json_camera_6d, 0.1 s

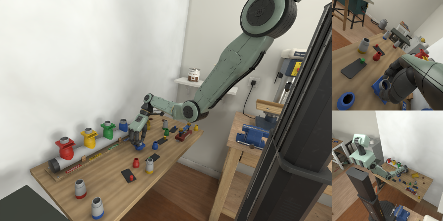R -165 188 943, -10 92 38, -52 28 -81, 30, tips 20 24 149, 31 73 150, 8 74 150, -14 49 80. Base. Camera 610, 10 -92 -38
{"arm": {"position": [-0.165, 0.188, 0.943], "rotation": [0.847, 0.283, -0.449, -0.521, 0.277, -0.808], "gripper": 0.030, "thumb": [0.020, 0.024, 0.149], "index": [0.031, 0.073, 0.150], "middle": [0.008, 0.074, 0.150], "ring": [-0.014, 0.049, 0.080]}, "base": [0.000, 0.000, 0.000]}

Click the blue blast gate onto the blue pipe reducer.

{"arm": {"position": [-0.164, 0.169, 0.937], "rotation": [0.777, 0.315, -0.545, -0.621, 0.241, -0.746], "gripper": 0.014, "thumb": [0.020, 0.037, 0.146], "index": [0.030, 0.068, 0.148], "middle": [0.008, 0.067, 0.148], "ring": [-0.014, 0.049, 0.078]}, "base": [0.000, 0.000, 0.000]}
